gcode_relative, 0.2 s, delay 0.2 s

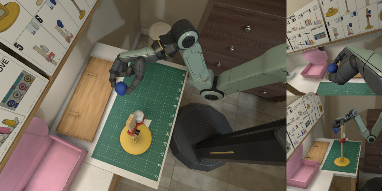R 249 510 307, -54 61 -58, 73 68 3, 22, tips 20 29 148, 20 85 150, 8 55 76, -14 51 68. Base. Camera 10 513 810, 33 -11 -94, -35 -94 -1

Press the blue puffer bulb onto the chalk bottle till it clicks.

G91 G1 X-34.2 Y-8.2 Z19.6 A0.3 B-0.2 C6.5 S6.4
